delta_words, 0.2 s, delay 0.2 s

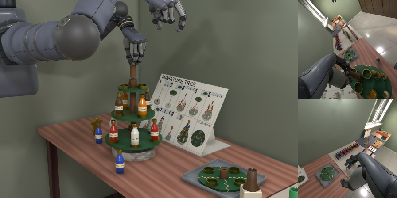R 57 76 1081, 18 90 39, 91 0 -43, 43, tips 14 18 124, 24 75 125, 6 76 126, -10 40 66, -22 39 60. L -62 243 1472, 0 100 -1, -65 1 76, 16, tips 14 -29 124, 24 -60 126, 6 -59 126, -10 -43 56, -22 -42 51. Base. Camera 1409, 0 26 97, 100 0 0

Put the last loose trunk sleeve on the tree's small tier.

R near 1 open 1t500500500i500500500m500500500r500500499l500500500 L down 7 close 15t502490498i498508497m500502499r500500500l500500500
